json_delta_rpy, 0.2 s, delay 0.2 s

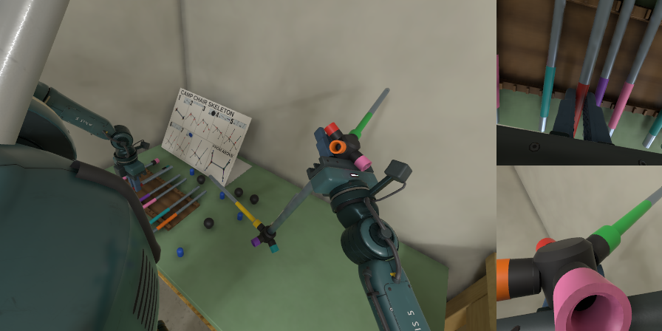R 520 -7 450, 52 79 31, 85 -47 -24, 18. L 276 516 59, 1 -2 -100, 20 -98 2, 11. Base. Camera 121 -186 677, 57 55 -61, 74 -67 8

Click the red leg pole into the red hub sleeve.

{"right": {"grip": 0.00}, "left": {"position": {"x": 11.8, "y": -46.8, "z": 23.4}, "rotation": {"roll": -12.3, "pitch": -3.7, "yaw": -5.0}, "grip": 0.00}}
